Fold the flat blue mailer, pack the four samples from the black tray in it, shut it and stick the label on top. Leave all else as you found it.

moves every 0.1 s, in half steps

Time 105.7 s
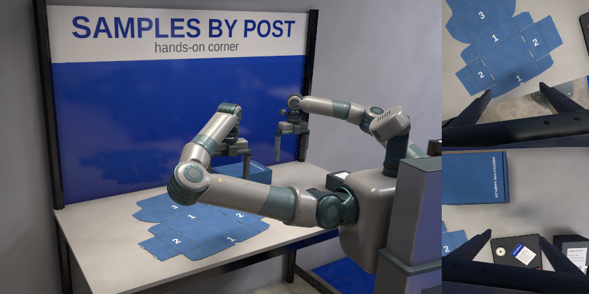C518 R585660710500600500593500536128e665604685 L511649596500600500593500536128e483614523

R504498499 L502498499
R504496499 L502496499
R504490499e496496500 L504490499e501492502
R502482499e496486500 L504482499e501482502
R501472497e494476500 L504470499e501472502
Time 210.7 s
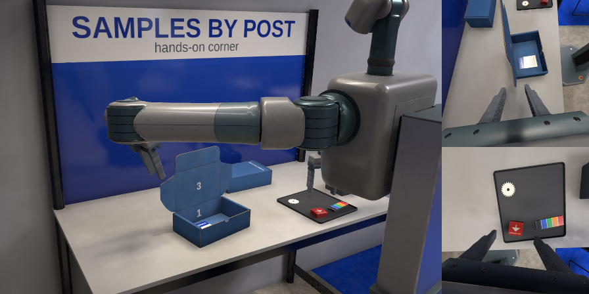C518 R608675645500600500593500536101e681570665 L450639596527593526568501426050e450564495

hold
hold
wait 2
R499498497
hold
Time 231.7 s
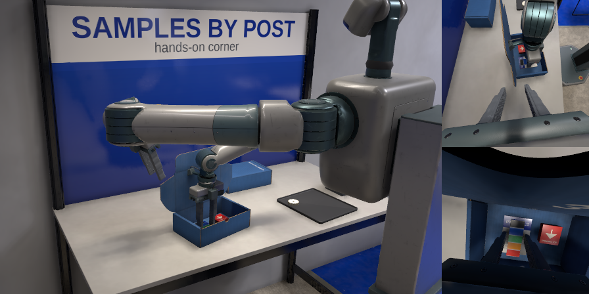C518 R493695607500600500574500567048e569597632 L450639595527593527568501426050e450565494

hold
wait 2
R506496501
hold
hold
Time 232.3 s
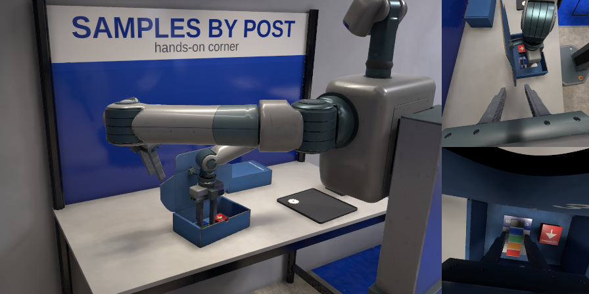C518 R493695607500600500574500568048e569597632 L450639595527592527568501426050e450565494

hold
hold
R504482500
R504460500
R507428504502498501500
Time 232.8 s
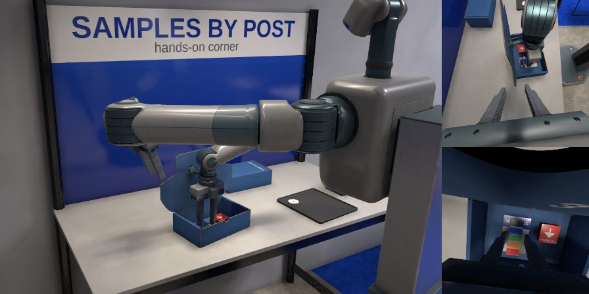C518 R493693607500600500574500567048e570596633 L450639595527592527568501426050e450565494

R512404506500494500500
R533396519500484500500
R552404534500474500500e540438562
R577430556500464500500e563446574
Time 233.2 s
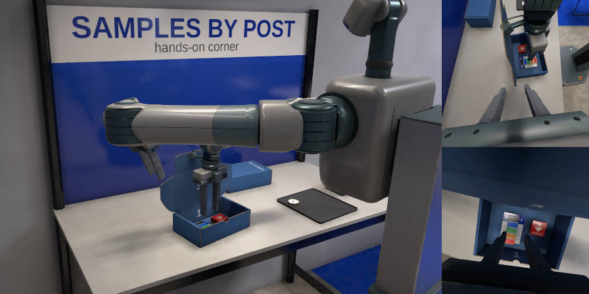C518 R497677610500600500569500573048e574587641 L450639595527592527568501426050e450565494

R594454571500456500500
R604476581498452499500
R607486585499450497500
R608492588501450498500e602482564
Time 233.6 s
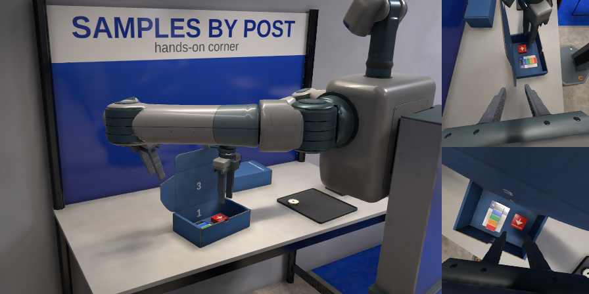C518 R510672621499600500551500586048e589581654 L450639595527592527568501426050e450565494

R607492590501450498513e604478559
R606492591500450500500e603476554
R608494591500450500528
R610498587500450500500
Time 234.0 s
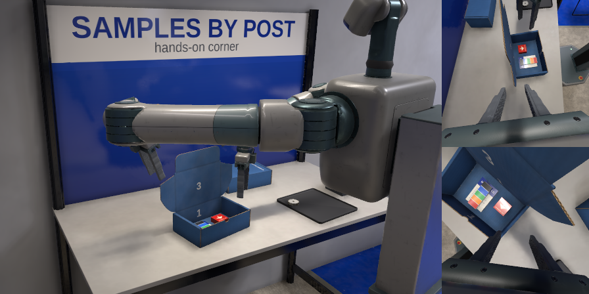C518 R530671637500600500521500598088e607577664 L450639595527592527568501426050e450565494

R612502583501450498503
R615506578501450498500
R619508576501450498500e611486524
R620508572500450500500e616484520
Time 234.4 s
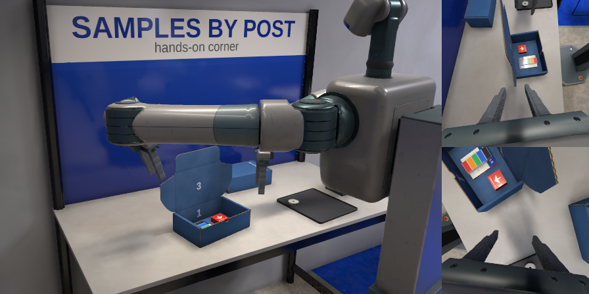C518 R548671651500600500492500600091e626575669 L450639595527592527568501426050e450565494

R621508570500450500500e614482515
R621510570500450500500
R620510569501450498500
R615510569501450498500
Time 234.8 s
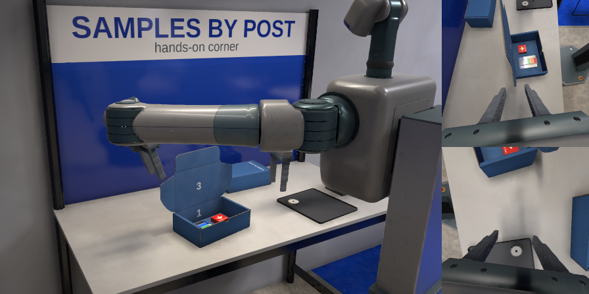C518 R568673663500600500464500593091e646572671 L450639595527593527568501426050e450565494

R609510564501454498500
R589508551500462500500
R565504536500472500500
R537502519
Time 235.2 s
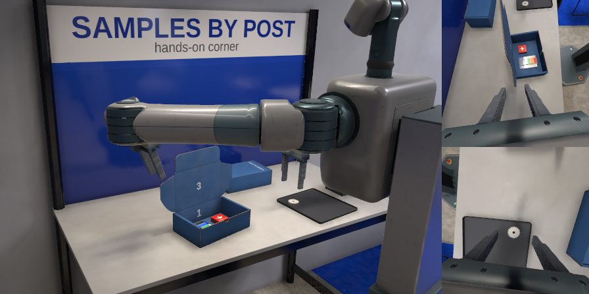C518 R583675672500600500443500582091e661571670 L450639596527593527568501426050e450565494

hold
hold
R501498498
hold
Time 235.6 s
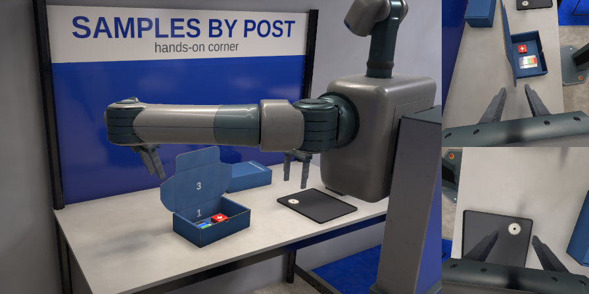C518 R585675673500600500441500581091e663571670 L450639596527593526568501426050e450565494

hold
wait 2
R499498497e487494502
Re487494502
R499498497
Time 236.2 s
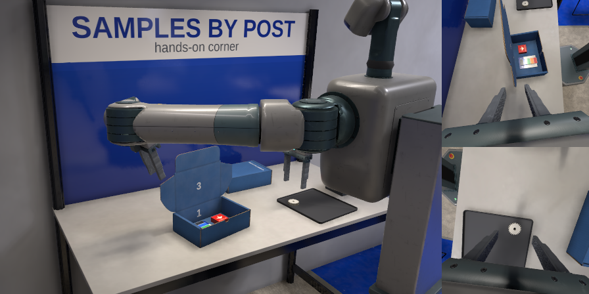C518 R585675673500600500441500581091e662571670 L450639596527593527568501426050e450565494

hold
hold
R502516496502496501497
R502536496502492501500
R505564496500486500497
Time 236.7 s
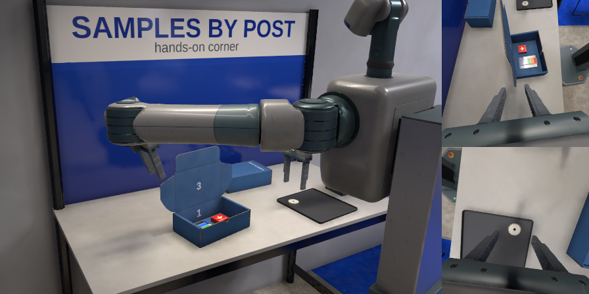C518 R585677673500600500440500580088e662571670 L450639595527593527568501426050e450565494

R505582496500484500500
R505586496500488500497
R505578496
R502560496502496501497
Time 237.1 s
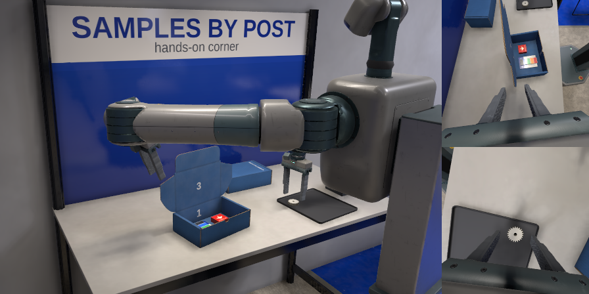C518 R586691672500600500434500575082e658579670 L450639596527593526568501426050e450565494

R502544496
R501526498500500500497
R501510498500500500500
R501502498500500500497
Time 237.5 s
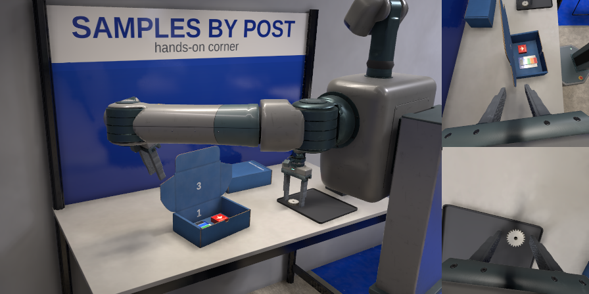C518 R586697672500600500434500575076e657582669 L450639596527593527568501426050e450565494

R501498498
R501498498502500501497
hold
R501498498500500500497
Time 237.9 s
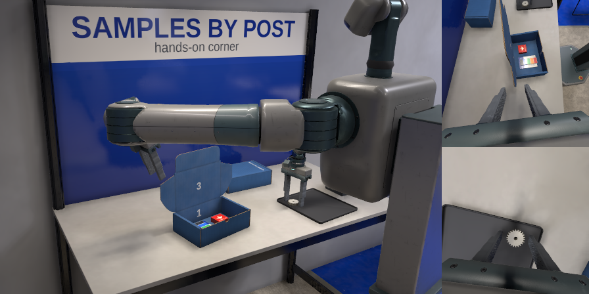C518 R586697672500600500433500575070e657582669 L450639596527593527568501426050e450565494

hold
R501498498500500500497
hold
R501498498500500500497
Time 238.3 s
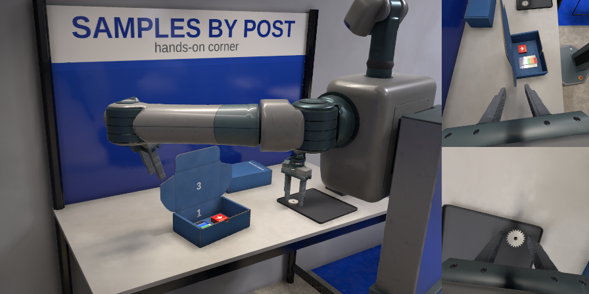C518 R586697672500600500433500575064e657582669 L450639596527593527568501426050e450565494

hold
R501498498500500500497
hold
R501498498500500500497
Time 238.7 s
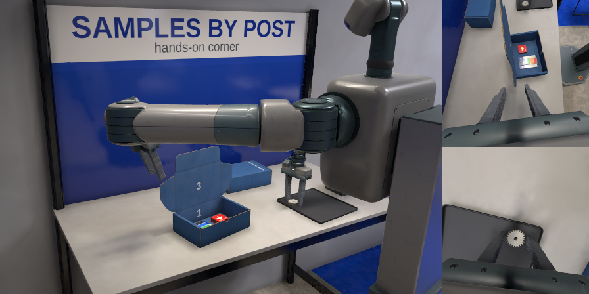C518 R586697672500600500433500575058e657582669 L450639596527593527568501426050e450565494

hold
R503498499500500500497
hold
R503498499500500500497
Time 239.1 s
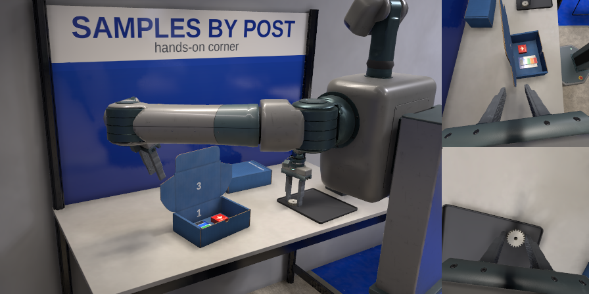C518 R586697672500600500433500575052e657582669 L450639596527593527568501426050e450565494

R501498498
R501498498500500500497
hold
R501498498502500501497
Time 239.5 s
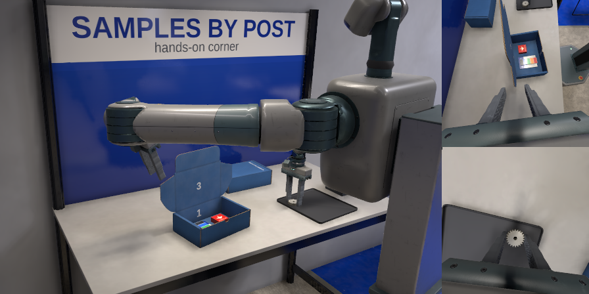C518 R586697672500600500433500575047e657582669 L450639596527593527568501426050e450565494

hold
hold
R501498498
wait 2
R501486498e492492503
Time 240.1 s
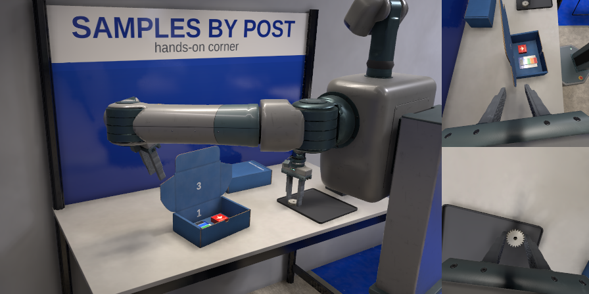C518 R586697672500600500433500575047e657582669 L450639596527593527568501426050e450565494

R499472497e495480504
R496450495500504500500e500476504
R491440491500510500500e504472505
R482438482500522500500
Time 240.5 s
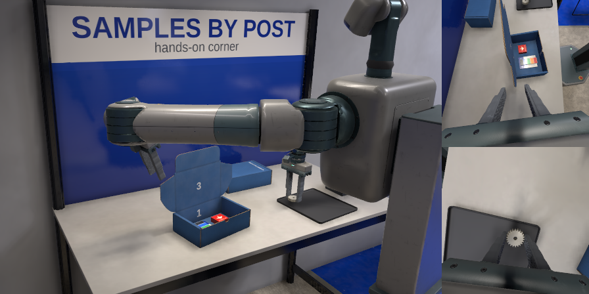C518 R585691672500600500435500576047e658578670 L450639596527593526568501426050e450565494

R472448472498532499500
R462458464498542499500
R455466461498546499500
R453470460500548500500
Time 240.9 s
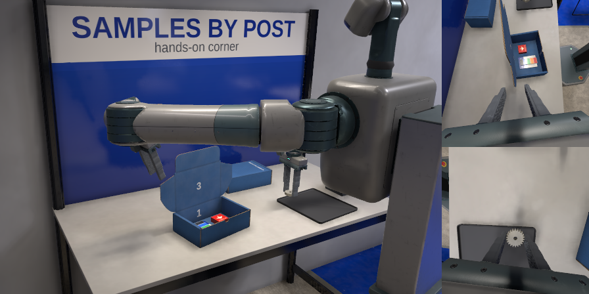C518 R580683667500600500452500588047e655576670 L450639596527593526568501426050e450565494

R452472459500550500500
R454472458500550500500
R452472457500550500500e452500502
R452472457500550500500e452496502
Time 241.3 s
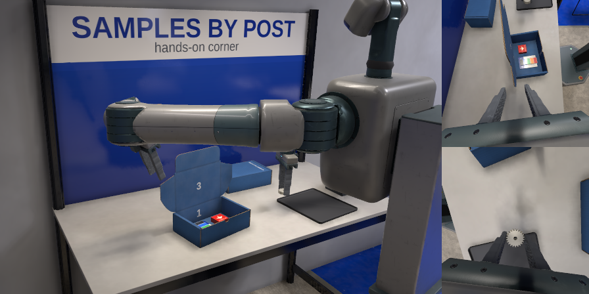C518 R572679661500600500479500598047e649577671 L450639596527593526568501426050e450565494

R452472457500550500500e450496501
R454472458500550500500e453498500
R454472458499550502500
R452472457499550502500
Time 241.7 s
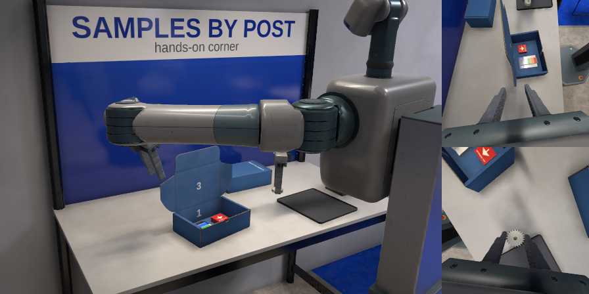C518 R563675654500600500507500600047e641576671 L450639595527593527568501426050e450565494

R452474457497550501500
R452480457498550499500
R452484459500550500500
R451488456500548500500
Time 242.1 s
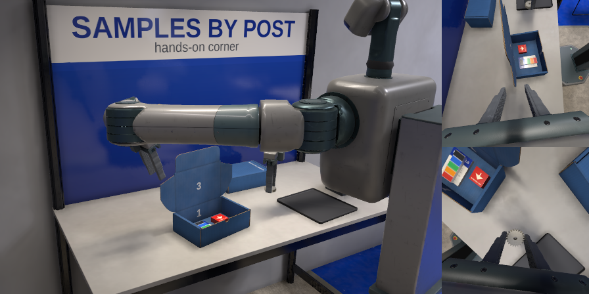C518 R555671647500600500536500593047e633577670 L450639595527593527568501426050e450565494

R451490456500548500500
R449492455500550500500e437508487
R447494454500550500500
R440496451500544500500
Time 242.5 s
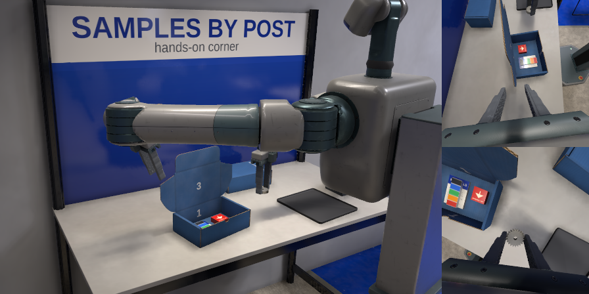C518 R547670640500600500560500580047e623578668 L450639595527593527568501426050e450565494

R432498444499536502500
R418502432499524502500
R407504422499514502500e391518459
R399512418
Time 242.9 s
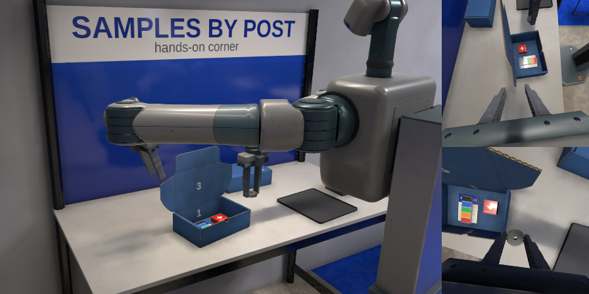C518 R534670630500600500573500568047e609581664 L450639595527593527568501426050e450565494

R400520419
R414544430
R435570443
R460592464
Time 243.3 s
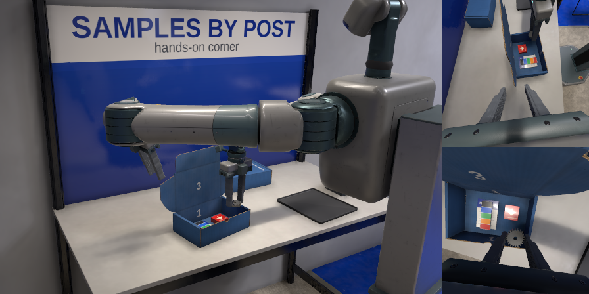C518 R518677618501600500574500568047e592587654 L450639595527592527568501426050e450565494

R479602480e468562458
R493594492
R499580497
R503554499
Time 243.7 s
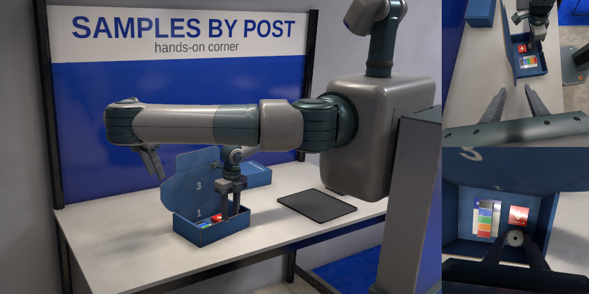C518 R515693615500600499574500568047e588596649 L450639595527593527568501426050e450565494

R503534499502500501512
hold
hold
hold
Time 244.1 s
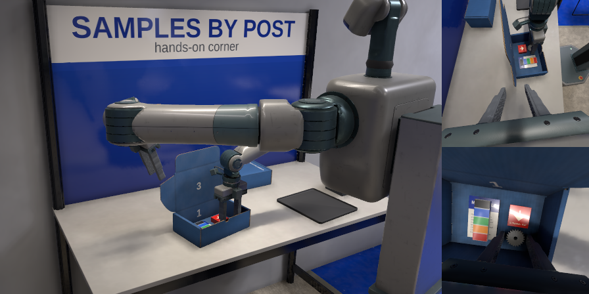C518 R515697615500600500574500568059e588599647 L450639595527593527568501426050e450565494

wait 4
R504498502
hold
hold
R504498502
hold
hold
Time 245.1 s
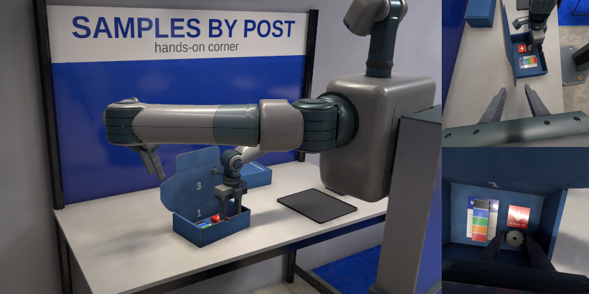C518 R516697616500600500574500568059e588599648 L450639595527593527568501426050e450565494

R503482499
R503460499500500500497
R503426499
R504402500500498500500e500444522
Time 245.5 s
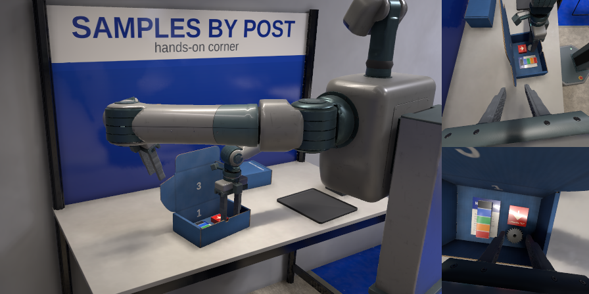C518 R516690616500600500574500568056e589596649 L450639595527592527568501426050e450565494

R506390505500490500500e502434526
R509394514500480500500e504430527
R511408522498468499500
R513422527498458499496
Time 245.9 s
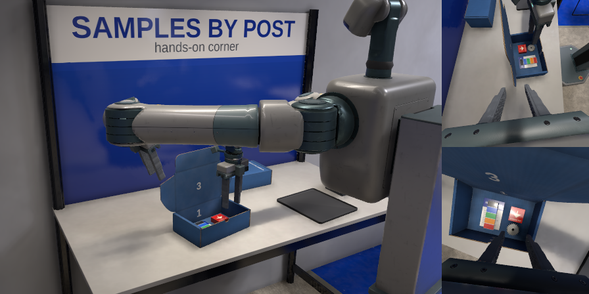C518 R516673618500600500565500576055e590585654 L450639595527592527568501426050e450565494

R516432531500452500500
R517436532500450500500
R517436532500450500500
R517434532500450500500
